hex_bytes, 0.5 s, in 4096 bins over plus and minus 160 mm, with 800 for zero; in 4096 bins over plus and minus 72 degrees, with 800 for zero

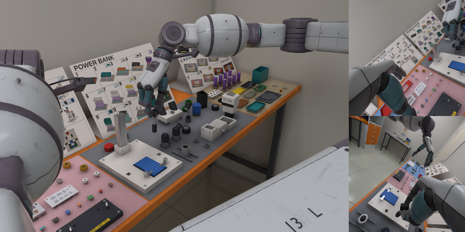R -77 445 877, -4 100 -5, -62 -6 -78, 6, tips 21 39 153, 24 75 154, 9 55 79. L -297 384 565, 0 100 0, 48 0 -88, 119, tips 22 14 152, 30 -130 154, 6 -130 154. Base. Camera 608, -1 47 88, 100 2 0

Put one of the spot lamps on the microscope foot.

873B3D83380783A43EFFF80D80880580080080080080D7F5800800800800800800000800800800800800800800800800800800800
